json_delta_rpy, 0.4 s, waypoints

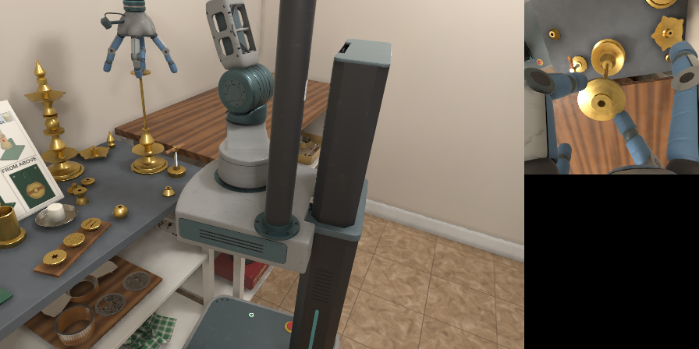R 497 -244 291, 0 0 -100, 44 -90 0, 51, tips 0 -52 157, 98 0 156, 0 18 157, -97 0 155. Base. Camera -184 729 579, 24 -84 -49, -95 -30 6

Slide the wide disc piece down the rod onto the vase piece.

{"arm": {"position": {"x": 0.3, "y": 0.6, "z": -10.8}, "rotation": {"roll": 0.1, "pitch": 0.0, "yaw": 0.0}, "grip": 0.22, "thumb": {"thumb_x": 0.0, "thumb_y": 11.6, "thumb_z": -1.7}, "index": {"index_x": -0.2, "index_y": 0.0, "index_z": 0.1}, "middle": {"middle_x": 0.0, "middle_y": -17.0, "middle_z": -8.9}, "ring": {"ring_x": 0.4, "ring_y": 0.0, "ring_z": 0.2}}}
